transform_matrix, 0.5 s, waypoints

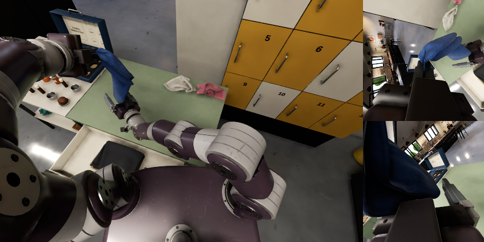R 484 296 471, 80 60 2, 53 -68 -50, 94. L 426 270 745, 82 -7 -56, -56 4 -83, 8. Base. Head 0 60. Camera 8 2 1067, 50 0 -87, 0 -100 0
right matrix: 0.290 0.530 0.797 0.484 -0.414 -0.682 0.604 0.296 0.863 -0.505 0.022 0.471; gripper: 0.094
left matrix: -0.082 -0.562 0.823 0.426 -0.997 0.041 -0.071 0.270 0.006 -0.826 -0.563 0.745; gripper: 0.008
base: 0.000 0.000 0.000
head: -0.002 1.048

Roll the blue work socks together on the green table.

right matrix: 0.290 0.530 0.797 0.484 -0.414 -0.681 0.604 0.296 0.863 -0.505 0.022 0.471
left matrix: -0.081 -0.556 0.827 0.426 -0.997 0.047 -0.066 0.270 -0.002 -0.830 -0.558 0.743; gripper: 0.005
